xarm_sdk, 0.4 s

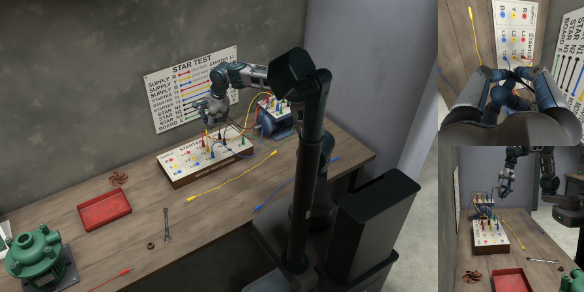R 573 107 1044, 25 10 -96, 70 -71 11, 0, tips 0 -16 157, 23 0 160, 0 -24 98, 0 0 147. Base. Camera -532 624 2006, 67 -32 -67, -49 -87 -7
arm.set_servo_cartesian([573.2, 107.1, 1043.5, 173.6, -14.4, 46.1])
arm.set_gripper_position(0)
arm.move_thumb(0.0, -15.7, 157.3)
arm.move_index(22.6, 0.0, 160.3)
arm.move_middle(0.0, -23.7, 98.1)
arm.move_ring(0.2, 0.0, 147.0)
base.move(0.0, 0.0, 0.0)

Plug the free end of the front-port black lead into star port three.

arm.set_servo_cartesian([617.2, 52.0, 1021.9, 166.2, -18.8, 54.2])
arm.move_index(5.8, 0.0, 152.8)
arm.move_middle(0.0, -23.9, 97.9)
arm.move_ring(7.6, 0.0, 142.0)
